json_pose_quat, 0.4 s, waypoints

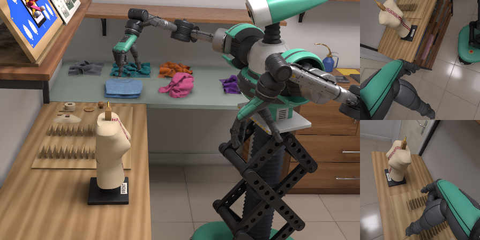R 540 -174 357, -13 12 -98, 85 52 -5, 64, tips 15 -7 124, 15 99 126, 6 43 74, -10 40 66, -21 39 60. L 339 495 362, -23 27 -93, -60 72 36, 96, tips 15 12 123, 21 -106 124, 4 -106 125, -13 -107 122, -28 -104 102. Base. Camera 951 1456 910, -33 -85 -41, -94 34 6
{"right": {"position": [0.540, -0.174, 0.357], "rotation": [0.088, -0.490, -0.867, -0.019], "gripper": 0.064, "thumb": [0.015, -0.007, 0.124], "index": [0.015, 0.099, 0.126], "middle": [0.006, 0.043, 0.074], "ring": [-0.010, 0.040, 0.066], "little": [-0.021, 0.039, 0.060]}, "left": {"position": [0.339, 0.495, 0.362], "rotation": [0.064, 0.334, -0.925, -0.169], "gripper": 0.096, "thumb": [0.015, 0.012, 0.123], "index": [0.021, -0.106, 0.124], "middle": [0.004, -0.106, 0.125], "ring": [-0.013, -0.107, 0.122], "little": [-0.028, -0.104, 0.102]}, "base": [0.000, 0.000, 0.000]}

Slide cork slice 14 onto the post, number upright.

{"right": {"thumb": [0.015, -0.007, 0.125], "index": [0.015, 0.100, 0.126], "middle": [0.006, 0.044, 0.074]}, "left": {"position": [0.338, 0.495, 0.362]}, "base": [-0.006, -0.044, 0.073]}
